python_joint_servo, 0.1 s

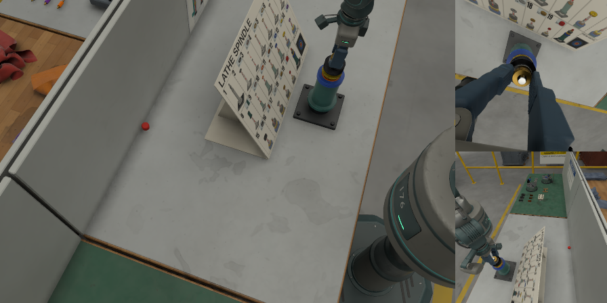R joints 55 34 116 -12 26 150, 298 -425 252, -4 -11 -99, -24 -96 12, 33. Torso joints 344. Base. Camera 591 341 1116, 0 -46 -89, -100 -2 1
arm.servo_j([0.963, 0.590, 2.030, -0.217, 0.452, 2.618])
arm.gripper.move(0.033)
torso.move(0.344)
base.move(0.000, 0.000, 0.000)

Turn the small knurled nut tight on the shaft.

arm.servo_j([0.960, 0.592, 2.025, -0.240, 0.474, 2.817])
arm.gripper.move(0.025)
